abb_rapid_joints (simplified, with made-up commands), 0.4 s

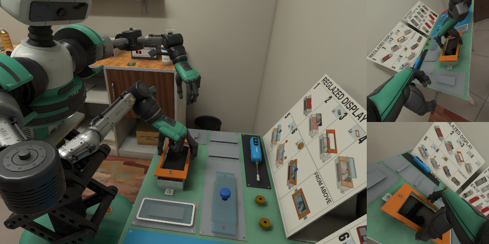R joints 90 42 -84 125 42 -90 80, 489 -70 52, 3 -4 -100, 100 -1 3, 85, tips 15 -3 125, 24 98 126, 7 98 125, -10 43 56, -22 41 51. L joints 90 74 -70 123 90 -61 3, 482 184 122, 1 -1 -100, -70 71 -1, 42, tips 15 -18 124, 24 -75 125, 6 -76 125, -10 -40 66, -21 -39 60. Torso joints 170. Base. Camera 595 -656 513, -12 85 -51, 99 15 1
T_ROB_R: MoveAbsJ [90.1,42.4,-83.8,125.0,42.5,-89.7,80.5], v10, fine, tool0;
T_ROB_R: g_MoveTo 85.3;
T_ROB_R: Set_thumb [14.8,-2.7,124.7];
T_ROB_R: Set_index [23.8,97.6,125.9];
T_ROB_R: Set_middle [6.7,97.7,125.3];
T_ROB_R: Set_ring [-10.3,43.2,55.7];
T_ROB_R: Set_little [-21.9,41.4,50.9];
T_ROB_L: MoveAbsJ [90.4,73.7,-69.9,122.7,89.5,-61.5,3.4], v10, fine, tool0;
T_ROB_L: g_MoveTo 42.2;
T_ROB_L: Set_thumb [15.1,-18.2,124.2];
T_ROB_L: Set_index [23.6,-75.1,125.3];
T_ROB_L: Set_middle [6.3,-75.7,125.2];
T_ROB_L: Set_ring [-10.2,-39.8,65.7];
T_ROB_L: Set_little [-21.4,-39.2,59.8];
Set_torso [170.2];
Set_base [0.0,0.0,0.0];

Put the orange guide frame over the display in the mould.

T_ROB_R: MoveAbsJ [89.8,42.2,-84.1,124.7,42.0,-89.5,80.6], v10, fine, tool0;
T_ROB_R: g_MoveTo 70.6;
T_ROB_R: Set_thumb [15.3,8.2,125.9];
T_ROB_R: Set_index [23.5,93.5,126.5];
T_ROB_R: Set_middle [6.5,91.9,125.3];
T_ROB_R: Set_ring [-10.6,43.5,55.4];
T_ROB_R: Set_little [-21.4,41.4,50.8];
T_ROB_L: MoveAbsJ [90.4,73.7,-69.9,122.6,89.5,-61.5,3.3], v10, fine, tool0;
T_ROB_L: g_MoveTo 42.7;
T_ROB_L: Set_thumb [15.1,-18.9,124.1];
T_ROB_L: Set_middle [6.3,-75.8,125.1];
T_ROB_L: Set_ring [-10.2,-39.8,65.6];
T_ROB_L: Set_little [-20.5,-38.5,59.4];
Set_base [0.0,-0.1,0.0];
